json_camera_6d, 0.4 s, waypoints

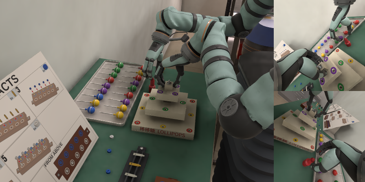R 59 -63 1070, -2 85 53, -62 41 -67, 37, tips 13 15 104, 20 64 105, 5 64 105. L 100 -23 912, -3 84 54, 98 13 -15, 23, tips 12 -22 104, 20 -57 105, 5 -57 105. Base. Camera 1398, 2 -84 -54
{"right": {"position": [0.059, -0.063, 1.070], "rotation": [0.785, 0.343, -0.516, -0.620, 0.409, -0.670], "gripper": 0.037, "thumb": [0.013, 0.015, 0.104], "index": [0.020, 0.064, 0.105], "middle": [0.005, 0.064, 0.105]}, "left": {"position": [0.100, -0.023, 0.912], "rotation": [0.199, -0.521, 0.830, 0.980, 0.132, -0.152], "gripper": 0.023, "thumb": [0.012, -0.022, 0.104], "index": [0.020, -0.057, 0.105], "middle": [0.005, -0.057, 0.105]}, "base": [0.000, 0.000, 0.000]}

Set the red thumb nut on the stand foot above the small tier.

{"right": {"position": [0.059, -0.063, 1.070], "rotation": [0.785, 0.344, -0.516, -0.620, 0.409, -0.670], "gripper": 0.037, "thumb": [0.013, 0.015, 0.104], "index": [0.020, 0.063, 0.105], "middle": [0.005, 0.064, 0.105]}, "left": {"position": [0.121, -0.050, 0.868], "rotation": [0.199, -0.521, 0.830, 0.980, 0.132, -0.152], "gripper": 0.035, "thumb": [0.012, -0.016, 0.104], "index": [0.020, -0.063, 0.105], "middle": [0.005, -0.064, 0.105]}, "base": [0.000, 0.000, 0.000]}
